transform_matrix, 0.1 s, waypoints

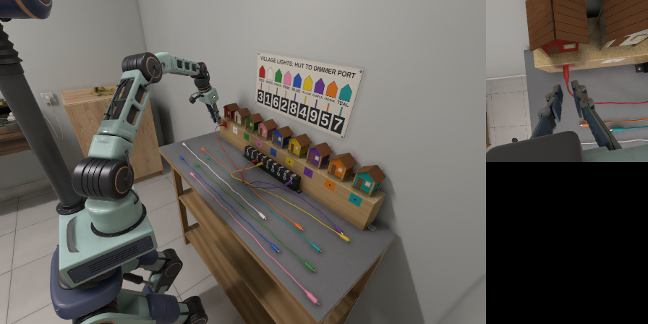R 599 429 140, 34 6 -94, 20 -98 1, 21. Base. Camera 51 -600 598, 49 69 -53, 82 -57 2
matrix: 0.917 0.203 0.342 0.599 0.196 -0.979 0.057 0.429 0.347 0.015 -0.938 0.140; gripper: 0.021
base: 0.000 0.000 0.000

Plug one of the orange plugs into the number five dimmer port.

matrix: 0.825 0.478 0.301 0.564 0.455 -0.878 0.149 0.423 0.336 0.014 -0.942 0.140
base: 0.000 0.001 0.000
